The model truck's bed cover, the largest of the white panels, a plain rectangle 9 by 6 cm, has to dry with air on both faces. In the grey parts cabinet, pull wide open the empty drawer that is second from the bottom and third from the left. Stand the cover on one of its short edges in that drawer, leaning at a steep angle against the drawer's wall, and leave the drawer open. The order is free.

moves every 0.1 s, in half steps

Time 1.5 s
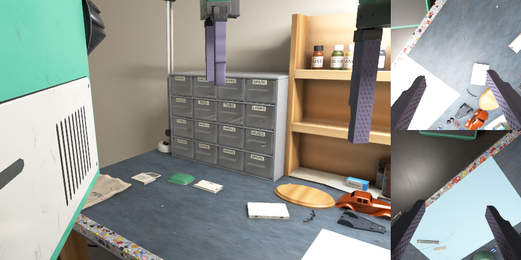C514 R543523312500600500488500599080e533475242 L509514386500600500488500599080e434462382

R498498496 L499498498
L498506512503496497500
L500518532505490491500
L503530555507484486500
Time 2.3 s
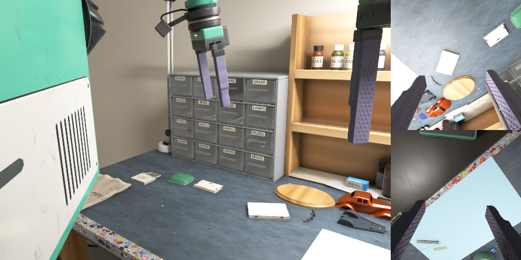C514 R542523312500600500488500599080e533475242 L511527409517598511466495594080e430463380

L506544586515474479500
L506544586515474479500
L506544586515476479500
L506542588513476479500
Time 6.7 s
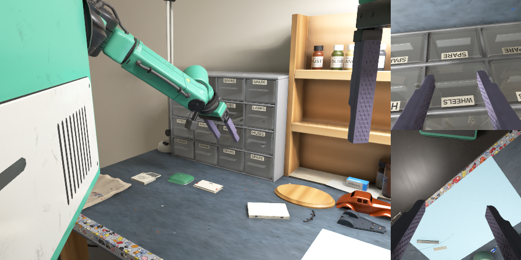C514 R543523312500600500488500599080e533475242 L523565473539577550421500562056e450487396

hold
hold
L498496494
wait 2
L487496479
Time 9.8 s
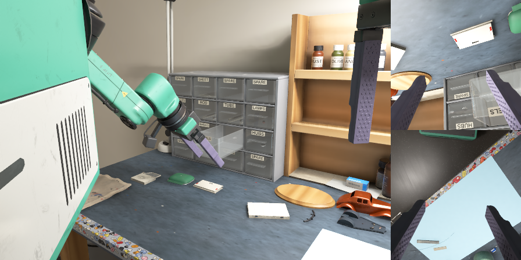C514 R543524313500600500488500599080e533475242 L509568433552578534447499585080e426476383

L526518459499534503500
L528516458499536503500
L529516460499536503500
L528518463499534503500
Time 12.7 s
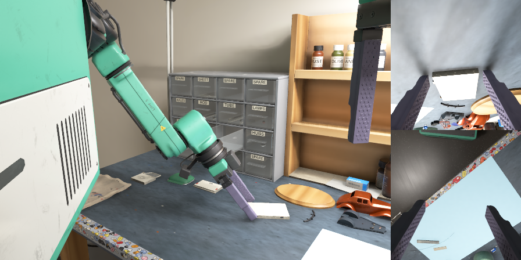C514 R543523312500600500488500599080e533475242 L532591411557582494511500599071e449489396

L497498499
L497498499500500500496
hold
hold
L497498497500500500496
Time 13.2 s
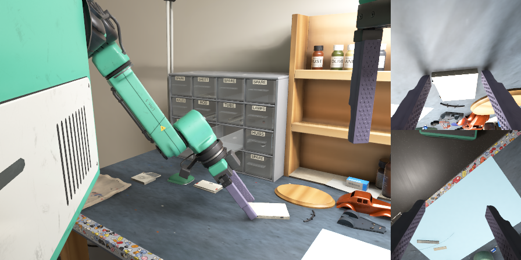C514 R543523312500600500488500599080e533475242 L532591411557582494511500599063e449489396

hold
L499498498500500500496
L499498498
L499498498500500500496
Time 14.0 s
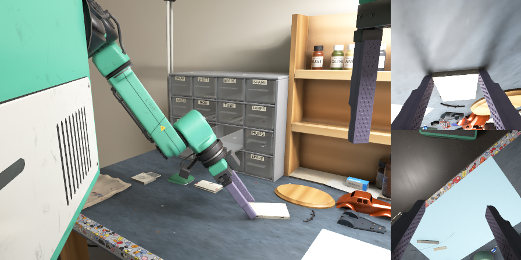C514 R543523312500600500488500599080e533475242 L532591411557582494511500599060e449489396

hold
hold
L496474502504502505500
L493446505505506513500
L486430512507512523500
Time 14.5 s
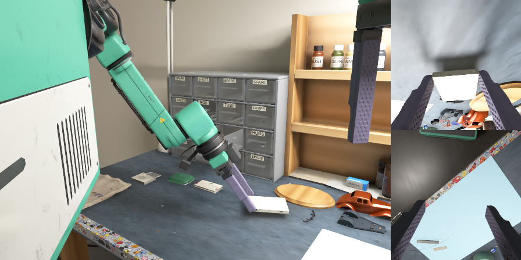C514 R543523313500600500488500599080e533475242 L531585412553584495512498599060e451482395

L482424525510514528500e541416483
L478424535510516530500
L473428544510516530500
L472430546510516530500
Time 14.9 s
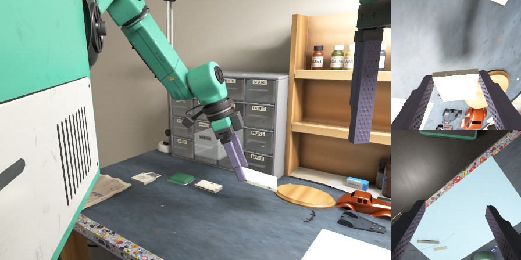C514 R543524312500600500488500599080e533475242 L527569420533594498525494597060e460465391

L472430548512514530500
L472428548512514530500
L474428547513514531500
L472430548513514531500
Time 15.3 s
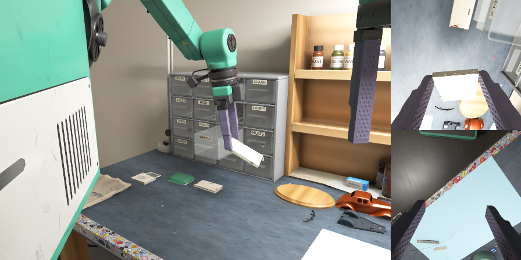C514 R543523312500600500488500599080e533475242 L521554431511599505537492593060e469457385

L472430548512514530500
L471434551512514530500e527506497
L470438553513514531500e523518508
L466448559513514531500
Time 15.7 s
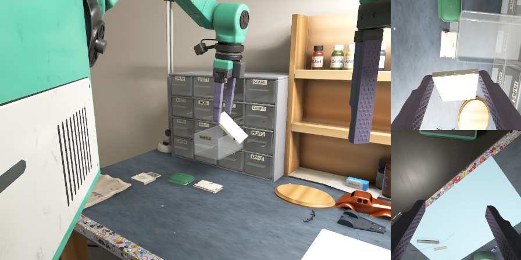C514 R543523312500600500488500599080e533475242 L515540443489598514549493587060e475457383

L466458564512514530500
L466472568512514530500
L466484570512514530500
L472492559511512521500
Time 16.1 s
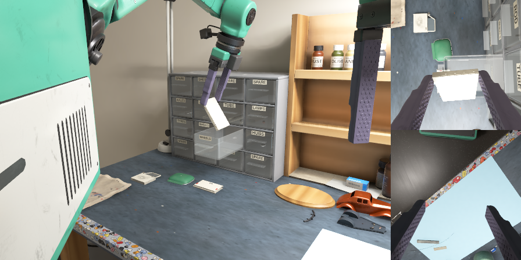C514 R543523312500600500488500599080e533475242 L508533458469592524559499581060e484465386

L478496541508508514500
L487494521505504507500
hold
hold
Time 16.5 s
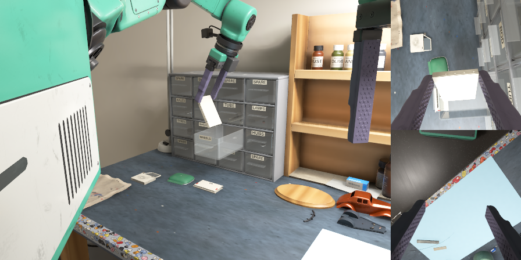C514 R543523313500600500488500599080e533475242 L506533465464589529562500579060e486471387

hold
hold
hold
L497500497
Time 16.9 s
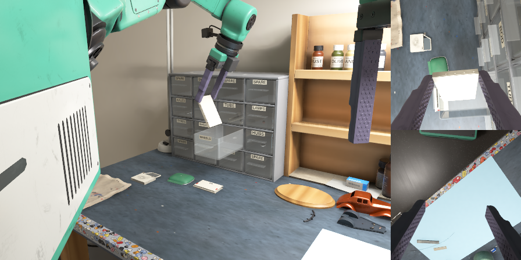C514 R543523312500600500488500599080e533475242 L506533464464589529562500579060e486471387

hold
hold
hold
L496518495505500507500
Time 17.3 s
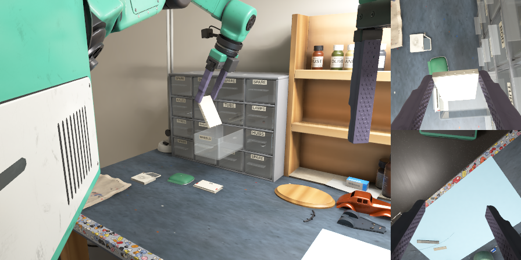C514 R543523312500600500488500599080e533475242 L506534465463588529562500579060e486471388

L496540495509500511500
L497554497512500512500
L497558499512502514500
L496548500509502511500
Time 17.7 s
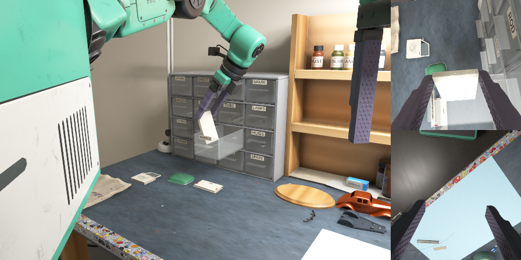C514 R543523312500600500488500599080e533475242 L505546465454581537562500578060e491474386

L494534500505500507500
L494522500
L491514499
L493506499
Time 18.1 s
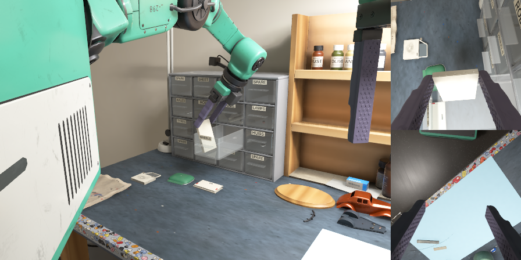C514 R543523312500600500488500599080e533475242 L504551465452580537562500579060e493479387

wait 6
L497496497
hold
hold
L498496494500500500510
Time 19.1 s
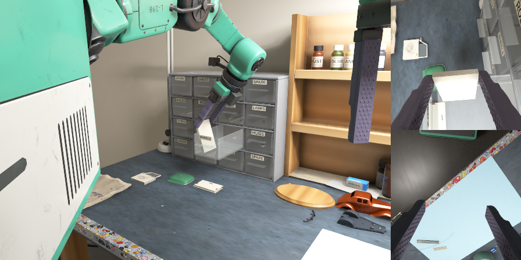C514 R543523312500600500488500599080e533475242 L504551466453580537562500579060e493479387

hold
hold
hold
L498494496
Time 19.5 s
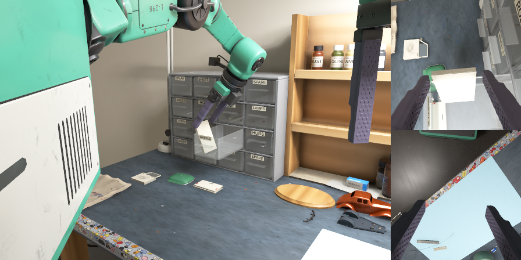C514 R543523312500600500488500599080e533475242 L504551465453580537562500579070e493478387

L507480491498500496500
L514464481495500493500
L518450465491500489500
L519442451486500482500
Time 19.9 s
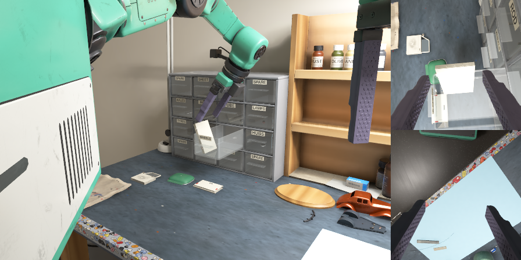C514 R543524313500600500488500599080e533475242 L507545462457583534562500578070e491472385

L514444444485500478500
L506452446483500481500
L504464457487498484500e461470499
L503476471491498489500
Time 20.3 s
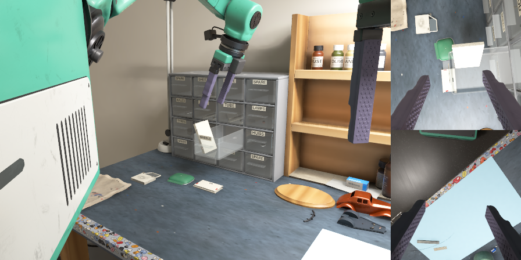C514 R542523312500600500488500599080e533475242 L510534451470592525562499578070e482460383

L501488482
L499496492497500499500
hold
hold
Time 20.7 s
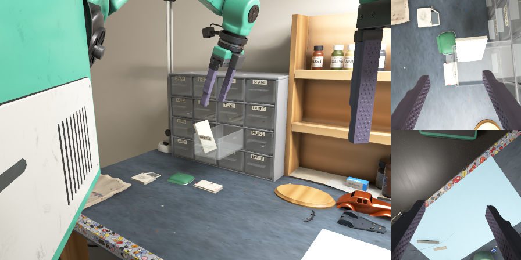C514 R543524312500600500488500599080e533475242 L510533449472593522562500578070e480458383

hold
hold
hold
hold
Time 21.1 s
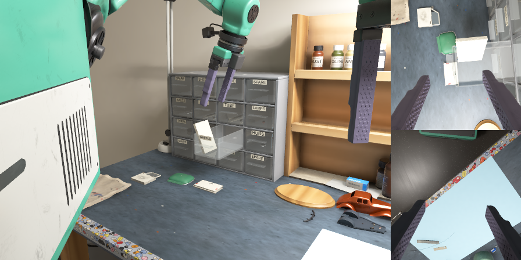C514 R543523312500600500488500599080e533475242 L510533449472593522562500579070e480458383

hold
hold
hold
hold
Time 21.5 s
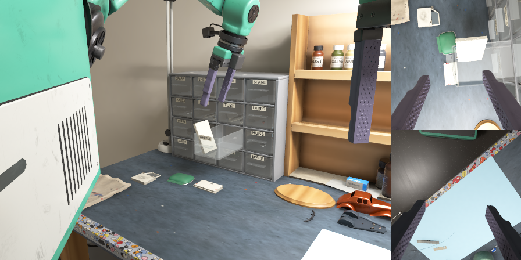C514 R543523312500600500488500599080e533475242 L510533449472593522562500579070e480458383

done
